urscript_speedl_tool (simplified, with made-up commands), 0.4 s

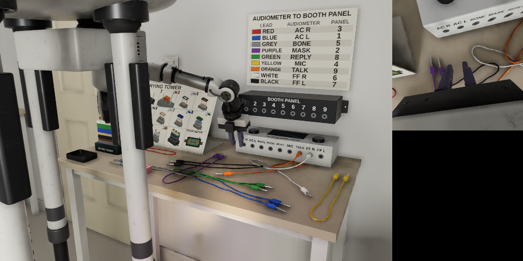R 153 362 1181, 19 93 30, 86 0 -51, 23. Base. Camera 438, 0 26 97, 100 1 0

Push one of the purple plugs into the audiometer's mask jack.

speedl(in_tool([-0.025, -0.132, 0.012, 0.00, 0.00, 0.00]), a=5)
rq_move(201)
set_base([0.000, 0.000, 0.000])
